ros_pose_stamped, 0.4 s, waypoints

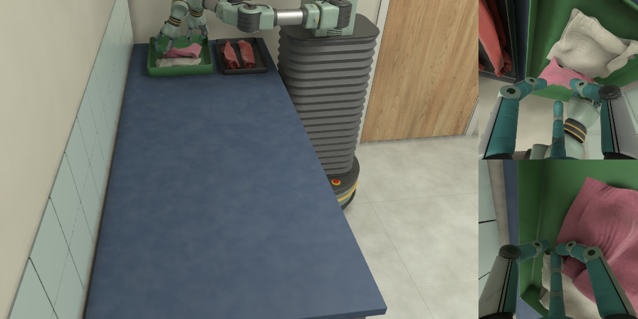R 775 -158 34, 42 7 -90, -88 28 -39, 11, tips 0 -25 146, 8 0 142, -8 0 142. L 619 -68 142, 10 -47 -88, 63 71 -31, 43, tips 0 29 146, 25 -15 147, -25 -14 147. Base. Camera 660 1850 874, -10 -79 -61, -99 13 0
right_pose: {position: {x: 0.7753, y: -0.1585, z: 0.0338}, orientation: {x: -0.592, y: 0.775, z: -0.104, w: 0.195}}
right_gripper: {position: 0.0111}
right_thumb: {thumb_x: 0.0000, thumb_y: -0.0254, thumb_z: 0.1464}
right_index: {index_x: 0.0076, index_y: 0.0002, index_z: 0.1418}
right_middle: {middle_x: -0.0077, middle_y: -0.0004, middle_z: 0.1418}
left_pose: {position: {x: 0.6194, y: -0.0679, z: 0.1424}, orientation: {x: 0.316, y: 0.916, z: -0.211, w: 0.127}}
left_gripper: {position: 0.0425}
left_thumb: {thumb_x: 0.0000, thumb_y: 0.0295, thumb_z: 0.1465}
left_index: {index_x: 0.0250, index_y: -0.0147, index_z: 0.1468}
left_middle: {middle_x: -0.0255, middle_y: -0.0144, middle_z: 0.1469}
base: {forward: 0.0000, left: 0.0000, turn_left: 0.000}

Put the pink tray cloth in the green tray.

right_pose: {position: {x: 0.7753, y: -0.1590, z: 0.0338}, orientation: {x: -0.592, y: 0.775, z: -0.103, w: 0.195}}
right_gripper: {position: 0.0081}
right_thumb: {thumb_x: 0.0000, thumb_y: -0.0274, thumb_z: 0.1465}
right_index: {index_x: 0.0122, index_y: 0.0077, index_z: 0.1413}
right_middle: {middle_x: -0.0122, middle_y: 0.0079, middle_z: 0.1413}
left_pose: {position: {x: 0.6196, y: -0.0684, z: 0.1416}, orientation: {x: 0.317, y: 0.915, z: -0.215, w: 0.127}}
left_gripper: {position: 0.0427}
left_index: {index_x: 0.0248, index_y: -0.0147, index_z: 0.1468}
left_middle: {middle_x: -0.0256, middle_y: -0.0151, middle_z: 0.1469}
base: {forward: 0.0001, left: 0.0000, turn_left: 0.000}
